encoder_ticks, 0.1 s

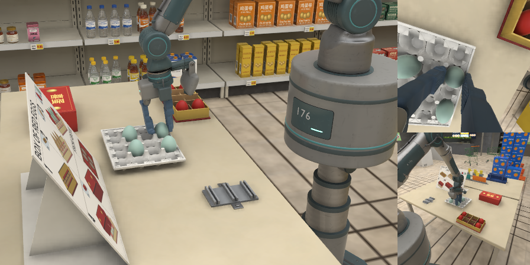R joints 26 50 99 -1 38 -92, 506 -237 43, -13 5 -99, -91 39 13, 38. Torso joints 256. Base. Camera 1330 829 673, -60 -67 -43, -76 65 2
2347,2616,3178,2037,2483,999,38,256,0,0,2048

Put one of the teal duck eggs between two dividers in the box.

2346,2615,3180,2038,2484,999,32,256,0,0,2048
